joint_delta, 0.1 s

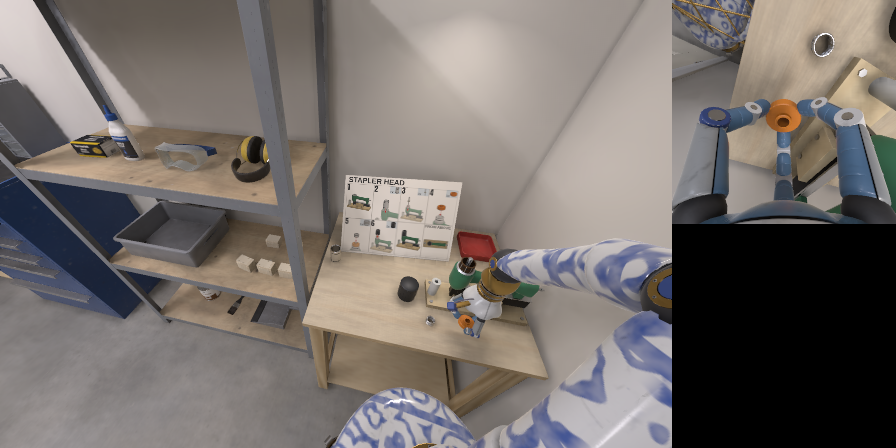R joints 41 28 35 119 -24 40 9, 443 -77 68, -1 0 -100, 100 1 -1, 35, tips 0 -26 146, 22 13 146, -22 12 146. Torso joints 461. Head 18 42. Camera 20 177 732, 71 23 -67, 31 -95 0

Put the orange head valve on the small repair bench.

R466540461509462449536485t500510496i487492494m514492494
